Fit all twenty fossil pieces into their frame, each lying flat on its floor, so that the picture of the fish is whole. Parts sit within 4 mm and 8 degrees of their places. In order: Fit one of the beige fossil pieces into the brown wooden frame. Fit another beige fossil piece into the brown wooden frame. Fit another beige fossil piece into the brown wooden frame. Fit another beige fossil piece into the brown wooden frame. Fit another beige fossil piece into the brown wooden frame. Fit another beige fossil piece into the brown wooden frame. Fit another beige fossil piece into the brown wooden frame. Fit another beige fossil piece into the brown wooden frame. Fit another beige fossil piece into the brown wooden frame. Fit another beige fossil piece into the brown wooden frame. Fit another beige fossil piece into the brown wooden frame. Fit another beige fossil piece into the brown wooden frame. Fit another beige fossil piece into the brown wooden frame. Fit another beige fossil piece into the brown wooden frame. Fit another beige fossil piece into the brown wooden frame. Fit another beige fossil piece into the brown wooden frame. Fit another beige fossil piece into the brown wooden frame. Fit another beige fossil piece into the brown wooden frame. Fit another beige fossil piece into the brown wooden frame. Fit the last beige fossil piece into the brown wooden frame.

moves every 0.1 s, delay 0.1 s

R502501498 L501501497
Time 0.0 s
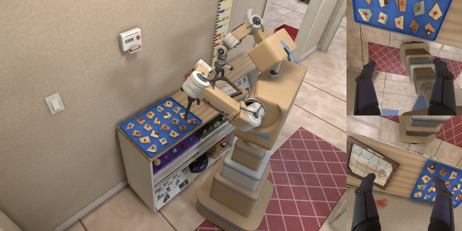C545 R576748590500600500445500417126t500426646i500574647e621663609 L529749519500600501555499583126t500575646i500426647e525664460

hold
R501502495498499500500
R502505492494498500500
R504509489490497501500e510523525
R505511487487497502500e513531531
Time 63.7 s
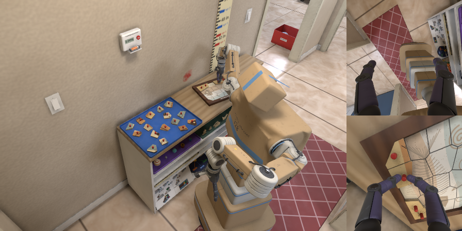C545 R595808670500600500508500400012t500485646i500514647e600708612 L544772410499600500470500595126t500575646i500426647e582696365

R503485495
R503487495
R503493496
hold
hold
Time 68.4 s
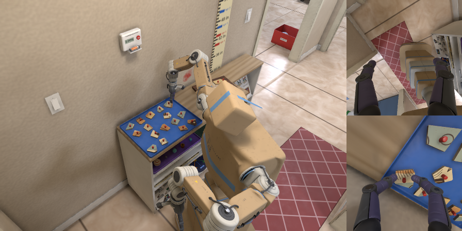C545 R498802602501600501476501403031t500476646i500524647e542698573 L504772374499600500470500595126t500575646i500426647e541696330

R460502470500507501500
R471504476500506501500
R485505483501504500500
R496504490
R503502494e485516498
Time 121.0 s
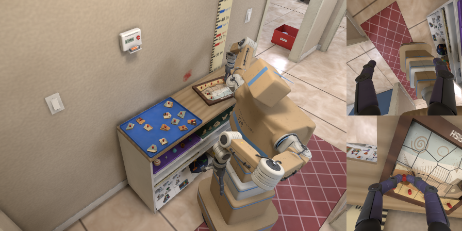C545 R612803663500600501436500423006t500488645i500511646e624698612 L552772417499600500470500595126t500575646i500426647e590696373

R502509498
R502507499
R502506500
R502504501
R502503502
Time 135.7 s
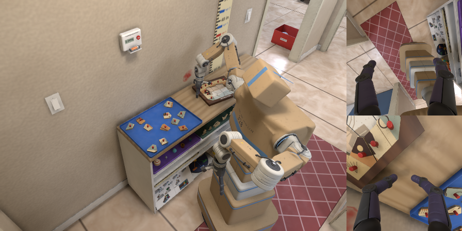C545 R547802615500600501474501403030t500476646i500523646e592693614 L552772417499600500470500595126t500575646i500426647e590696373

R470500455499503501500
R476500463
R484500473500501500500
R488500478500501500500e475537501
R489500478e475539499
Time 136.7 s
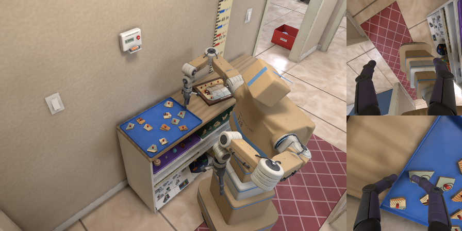C545 R526802587501600501467501406030t500476646i500523646e568717615 L552772417499600500470500595126t500575646i500426647e590696373

R492499483500500501500e478477482
R490498482
R483499473499502501500
R474499461499503501500
R470501455500503500500
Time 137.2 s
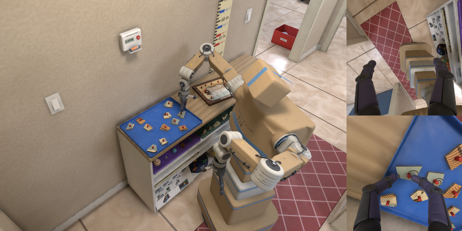C545 R519802578500600501466501406030t500476646i500523646e558705606 L552772418499600500470500595126t500575646i500426647e590696373

R471502455499502500500
R479503465
R487504476499501501500
R495503488
R500503495
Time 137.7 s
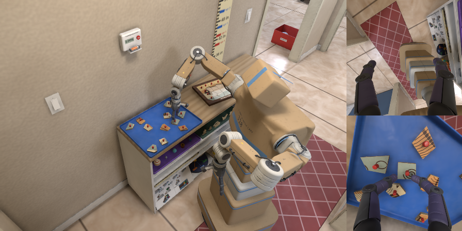C545 R505804560500600501463501407030t500476646i500523646e542700587 L552772417499600500470500595126t500575646i500426647e590696373

R502501498
hold
hold
hold
hold
R503505498t500504500i500495500
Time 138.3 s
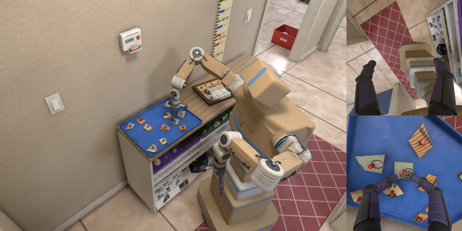C545 R504804559500600500462500407030t500476646i500523646e541700586 L552772417499600500470500595126t500575646i500426647e590696373

R504510498
R504514499t500504500i500495500
R503513499500501500500t500504500i500495500
R503509498t500504500i500495500
R503504498t500504500i500495500
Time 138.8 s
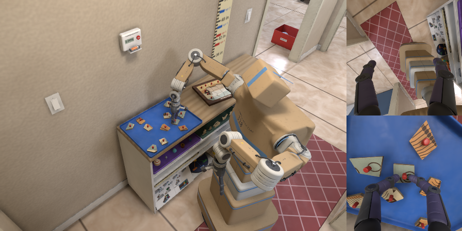C545 R505809559500600500462500408018t500482646i500517647e540703585 L552772417499600500470500595126t500575646i500426647e590696373

Rt500504500i500495500
Rt500504500i500495500
Rt500504500i500495500
R502498498t500501500i500497499
R503495498t500505498i500491496
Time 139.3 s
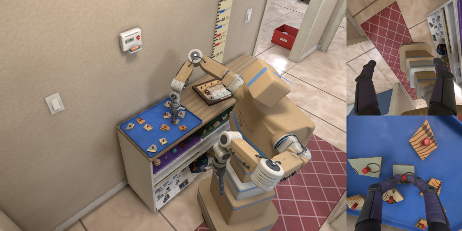C545 R505810559500600500462500408009t500487646i500512647e540703585 L552772417499600500470500595126t500575646i500426647e590696373

R503491498t500509496i500485493
R503490499t500510495i500485492
R503491499t500511495i500484493
R503495499
hold
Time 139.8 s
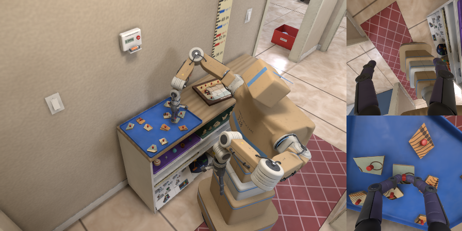C545 R505806559500600500462500408006t500487645i500510646e541701586 L552772417499600500470500595126t500575646i500426647e590696373

hold
hold
R505496500
R510491503500501500500
R521486511500503500500
R532484520500505499500
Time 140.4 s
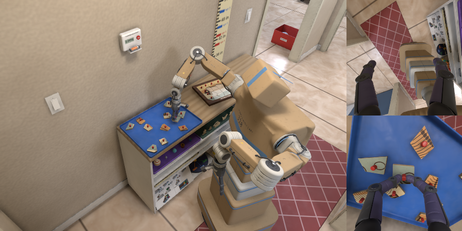C545 R506803560499600500461500408006t500487645i500511646e542700587 L552772417499600500470500595126t500575646i500426647e590696373

R542488529500506499500
R546494532500507499500
R541498528501506499500
R534499523501505499500
R530499521501505498500e526526524
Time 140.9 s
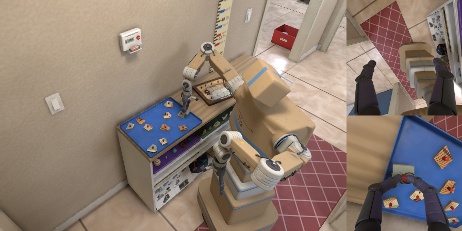C545 R525799575499600500452499412006t500487645i500511646e560704607 L552772418499600500470500595126t500575646i500426647e590696373

R529500520501505498500e525522519
R524500517501503499500e520509511
R519500515501502500500
R517500516501502500500
R517500516501503499500
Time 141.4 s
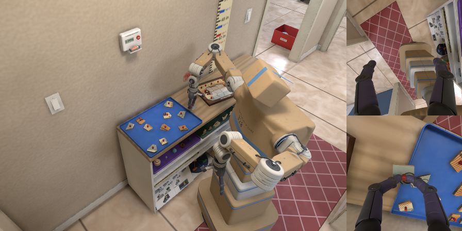C545 R536799584499600500447500415006t500487645i500511646e574709615 L552772417499600500470500595126t500575646i500426647e590696373

R517499516500503500500
R524499524500504500500
R534500535500506500500
R542500539500507500500
R546499539500508500500
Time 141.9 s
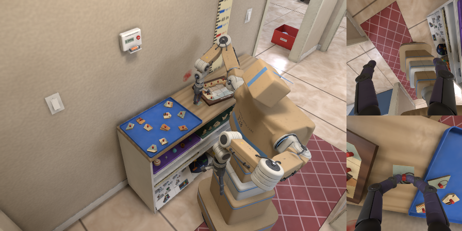C545 R548799598500600500440500420006t500487645i500511646e588695614 L552772417499600500470500595126t500575646i500426647e590696373

R550499536500508500500
R552500533501507500500
R554501529501507499500
R555500526500507499500
R557500525500507499500
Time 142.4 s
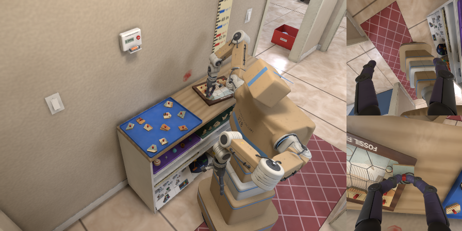C545 R573799615499600500430500429006t500488645i500511646e611685608 L552772417499600500470500595126t500575646i500426647e590696373

R557500525501507499500
R556500527501508499500
R554500529500508500500e497499501
R553499533500508500500e486497505
R555495538503509500500e484499507
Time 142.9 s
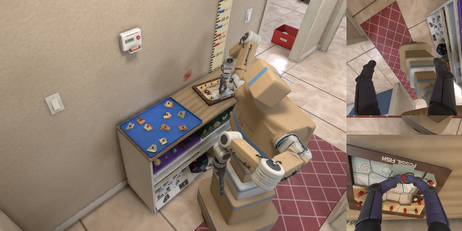C545 R600800628500600498422498438006t500488645i500511646e624683602 L552772417499600500470500595126t500575646i500426647e590696373

R551496535503508500500e482506512
R546499531502507500500e479512517
R531505519500504499500e480517520
R518506511500502499500
R508505504
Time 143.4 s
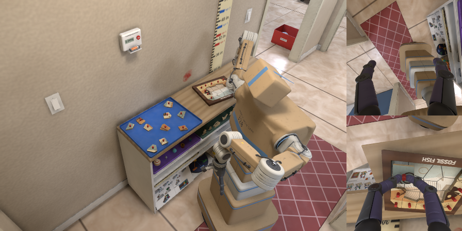C545 R621800643500600500415500447006t500488645i500511646e621682604 L552772418499600500470500595126t500575646i500426647e590696373

R504503500
R502502499
hold
hold
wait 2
R502506499
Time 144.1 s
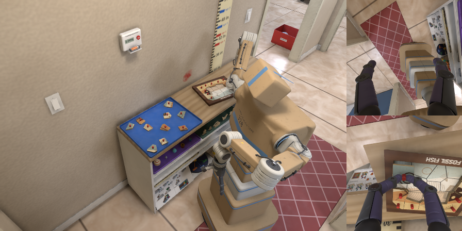C545 R622801644500600500415500448006t500488645i500511646e621684605 L552772417499600500470500595126t500575646i500426647e590696373

R502511500
R502512500
R502510500
R502508499
R502508499
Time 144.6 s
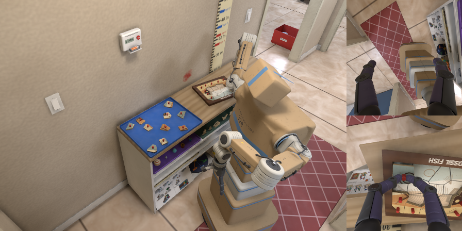C545 R622806644500600500415500448006t500488645i500511646e621687607 L552772418499600500470500595126t500575646i500426647e590696373

R503506499
R504504499
R505503498
hold
R503502498
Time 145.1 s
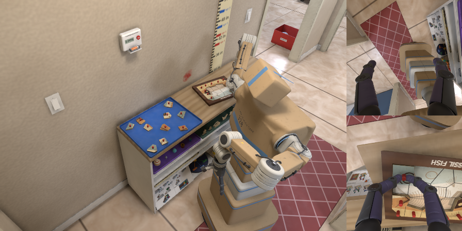C545 R622808644500600500415500448006t500488645i500511646e622689608 L552772417499600500470500595126t500575646i500426647e590696373

R503503499
hold
R502501499
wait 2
Rt500505498i500492497
Rt500499500i500499500
R502500499t500498500i500502500
R502498499t500496500i500504500
R502492499t500490500i500512500
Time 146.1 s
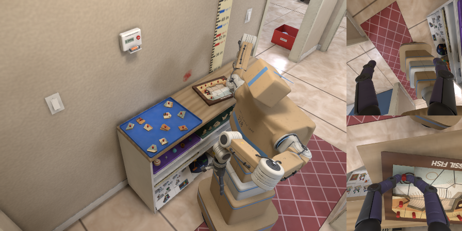C545 R622808644500600500415500448009t500486645i500512647e622689608 L552772417499600500470500595126t500575646i500426647e590696373

R502486499t500490500
R502485499t500494500
R503487499i500503500
R502493499
hold
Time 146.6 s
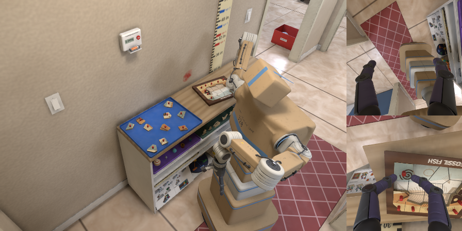C545 R622802644500600500415500448031t500476646i500523647e622685605 L552772417499600500470500595126t500575646i500426647e590696373

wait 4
R503501499
hold
hold
hold
B502501500
B508503500
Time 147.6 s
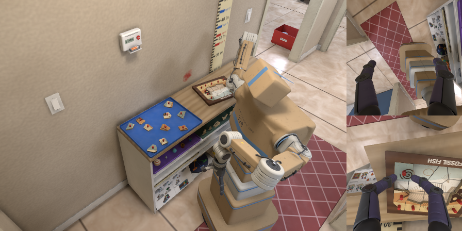C545 R623802644500600500415500448031t500476646i500523647e622684605 L552772417499600500470500595126t500575646i500426647e590696373

B517507500
R501500498500501500500 B526511501
B534514501
R502500498 B542517501
B547519501
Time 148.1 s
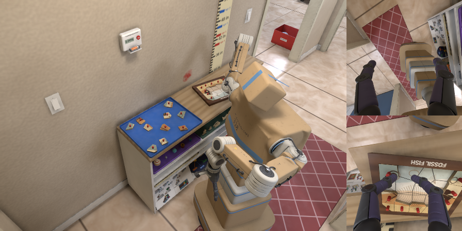C545 R612802635500600500414500448031t500476646i500523647e613684598 L543772409499600500469500595126t500575646i500426647e582696366

B550521501
B550521501
B551521501
B549520502
B544518501
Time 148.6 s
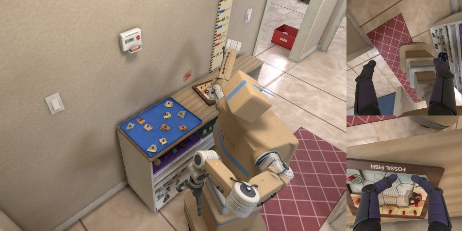C545 R591802617500600500415500448031t500476646i500523647e592684580 L522772391499600500469500595126t500575646i500426647e561696348

B539516501
B531513501
B522509501
B513505500
hold
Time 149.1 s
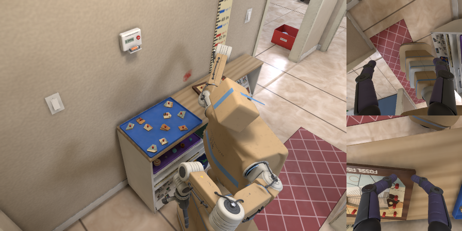C545 R577802606500600500415500448031t500476646i500523647e577685568 L508772379499600500469500595126t500575646i500426647e547696335

hold
hold
hold
hold
hold
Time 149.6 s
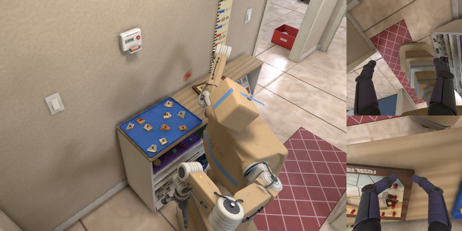C545 R576802606500600500415500448031t500476646i500523647e576685567 L508772379499600500469500595126t500575646i500426647e546696334

hold
R497501497
R490501495
R476501490500501500500
R463502486
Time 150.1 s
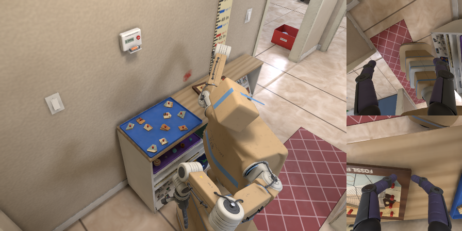C545 R573802605500600500415500448031t500476646i500523647e575684567 L508772379499600500469500595126t500575646i500426647e546696335

R453502481500501500500
R448501480
R447500479500501501500
R446500479500501501500
R446501479500502501500
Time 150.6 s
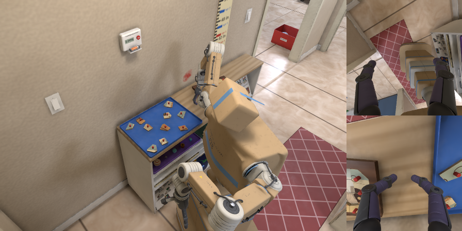C545 R547802595500600500414500450031t500476646i500523647e565681567 L508772379499600500469500595126t500575646i500426647e546696335

R446501480
R445500479
R446500480500501500500
R447500480
R446500480500501501500
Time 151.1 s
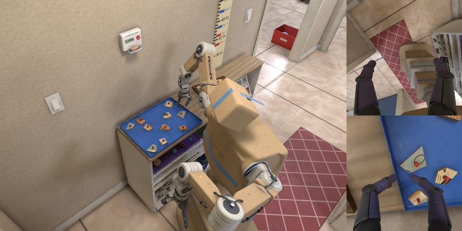C545 R517802586501600500412501452031t500476646i500523647e551683569 L508772379499600500469500595126t500575646i500426647e546696335

R445500479500501501500
R445500478500502501500
R446500479
R447499479e452536502
R448499479500501500500e449534496
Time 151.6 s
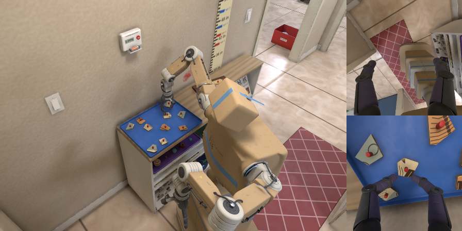C545 R488802576500600500411500454031t500476646i500523647e536691572 L508772379499600500469500595126t500575646i500426647e546696334

R450499479e447531489
R449499479500502501500e444524479
R448499479500502501500
R448500477
R451502477499500501500
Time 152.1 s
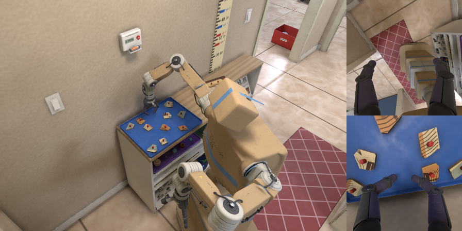C545 R460802567502600501410502457031t500476646i500523647e513700566 L508772379499600500469500595126t500575646i500426647e546696334

R462503480499500502500
R477504486
R490503492
R499502496500500501500
hold
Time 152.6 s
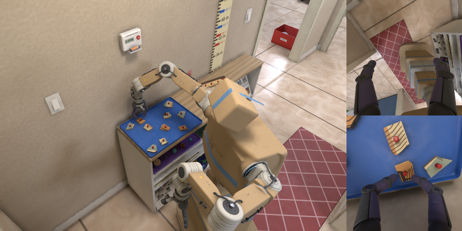C545 R445804561501600500410501457031t500476646i500523647e498703553 L508772379499600500469500595126t500575646i500426647e546696334

hold
R504499498
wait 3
R505504499t500504501i500495500
R504509499
R504513499t500504500i500495500
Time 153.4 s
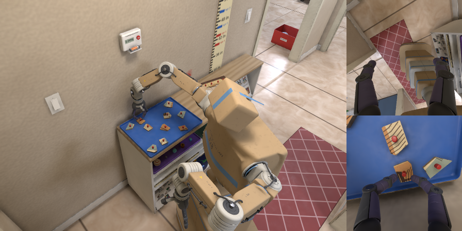C545 R444806560501600500410500457027t500478646i500521647e498704553 L508772379499600500469500595126t500575646i500426647e546696334

R504512499t500506500i500495500
R505508499t500506500i500495500
R505504499t500505500i500495500
R505501498t500505500i500495500
Rt500505500i500495500
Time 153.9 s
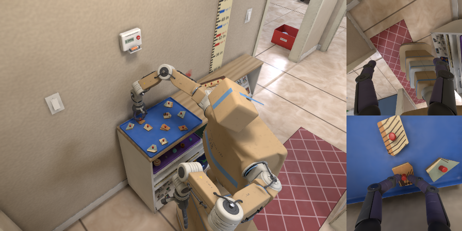C545 R444810561501600500410501457012t500486646i500514647e496707552 L508772379499600500469500595126t500575646i500426647e546696334

Rt500503500i500495500
R505497499t500503498i500495498
R505493499t500507496i500489495
R505490499t500511495i500484492
R505489499t500511495
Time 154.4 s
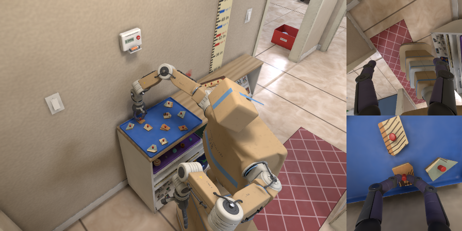C545 R444809561500600500410500457007t500488646i500511647e497706552 L508772379499600500469500595126t500575646i500426647e546696334

R505490498t500511495i500484493
R505494498
hold
hold
R505492499
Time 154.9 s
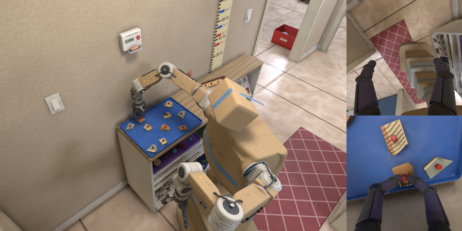C545 R444806560500600500410500457006t500488646i500511646e498704552 L508772379499600500469500595126t500575646i500426647e546696334

R505484499
R505481499
R505484498
R505490498
hold
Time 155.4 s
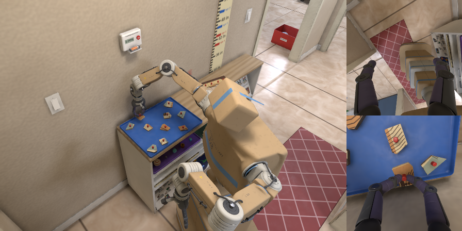C545 R444799560500600500410500457006t500488646i500511646e499701553 L508772379499600500469500595126t500575646i500426647e546696334

hold
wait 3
R504500499
hold
R504499498
hold
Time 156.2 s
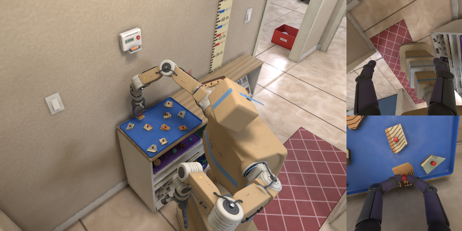C545 R444799561501600500410500457006t500488646i500511646e499700552 L508772379499600500469500595126t500575646i500426647e546696334

hold
hold
B492497500
B479491499
B465484499
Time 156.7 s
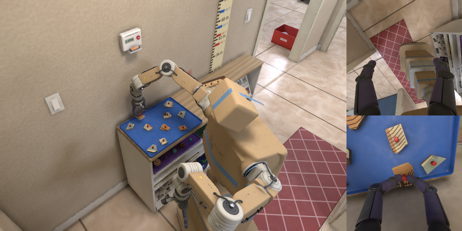C545 R445799561501600500410501457006t500488646i500511646e500700553 L509773379500600500469500595126t500575646i500426647e547696335

B455479499
B449477499
R505499499 L503502499 B450478498
B455480498
B467486499
